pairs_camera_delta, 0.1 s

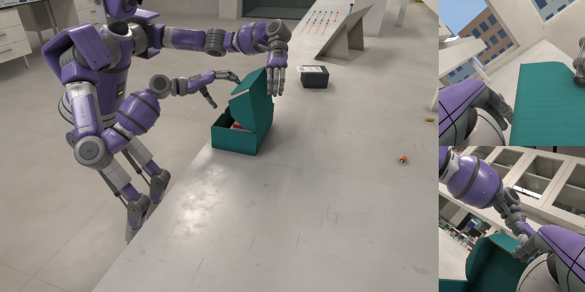R 19 -184 1045, 76 46 46, 62 -71 -32, 96, tips 16 -12 123, 21 104 125, 5 106 125, -13 107 122. L 171 -179 994, -3 97 23, 15 -22 96, 50, tips 15 -14 124, 21 -79 126, 4 -79 125, -13 -80 122. Base. Camera 1479, -2 -83 -55

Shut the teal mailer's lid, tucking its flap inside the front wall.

R: position x=+1 y=+0 z=+1 rotation rx=+0.0 ry=-0.1 rz=+0.2 grip=-1 thumb thumb_x=-1 thumb_y=+0 thumb_z=+0 index index_x=+0 index_y=+1 index_z=+0 middle middle_x=+0 middle_y=-2 middle_z=+0 ring ring_x=+0 ring_y=-1 ring_z=+0 | L: position x=-16 y=+2 z=+4 rotation rx=+0.0 ry=+0.0 rz=+0.2 grip=+1 thumb thumb_x=+0 thumb_y=+0 thumb_z=+0 index index_x=+0 index_y=+1 index_z=+0 middle middle_x=+0 middle_y=+0 middle_z=+0 ring ring_x=+0 ring_y=+0 ring_z=+0 | base forward=+0 left=+0 turn_left=+0.0
